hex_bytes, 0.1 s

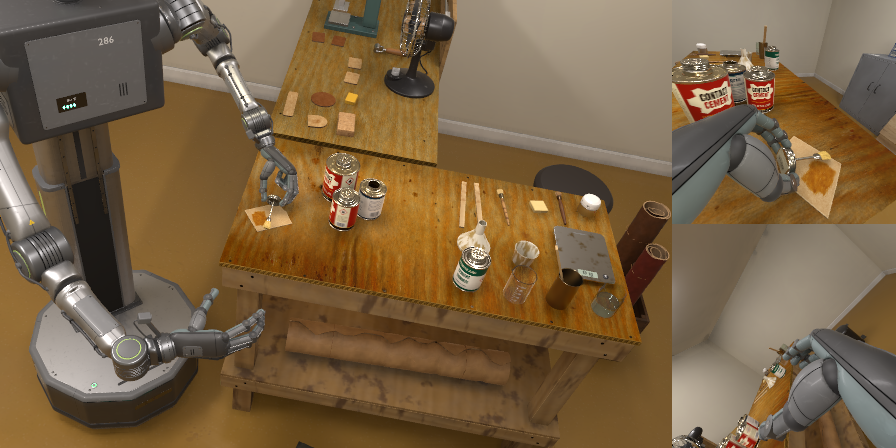R -68 1146 881, 46 0 89, 89 -5 -46, 105, tips 18 -5 148, 25 117 150, 5 117 149, -15 118 145, -33 118 125. L -9 1332 1446, -13 79 -60, -98 0 21, 40, tips 18 -26 148, 28 -84 149, 7 -84 150, -12 -51 66, -26 -50 60. Camera 2250, 10 70 71, 99 -14 0

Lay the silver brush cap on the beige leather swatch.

80080080080080080014C800800800800800800800800800800800800800800800800800800800800800C9B7FD7EB7F4800800800800800800800800800800800800
